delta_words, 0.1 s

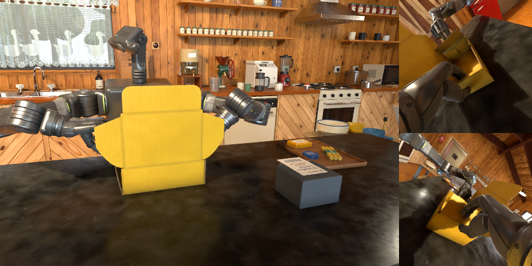R -241 250 723, 54 83 13, 79 -56 25, 24, tips 15 28 124, 23 65 125, 6 68 126, -10 40 65, -21 39 59. L -6 307 797, -15 99 -7, 93 16 33, 4, tips 16 -40 122, 24 -59 125, 7 -59 125, -10 -43 56, -22 -42 51. Base. Camera 353, 0 27 96, 100 -1 0

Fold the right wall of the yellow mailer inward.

R right 18 down 12 away 5 tipnear 1 tipleft 3 open 2t500499500i501503500m500499499r500500501l500500500 L right 1 down 7 away 1 tipaway 1 close 4t501486495i498509496m499508496r500501500l500500500 B500500500
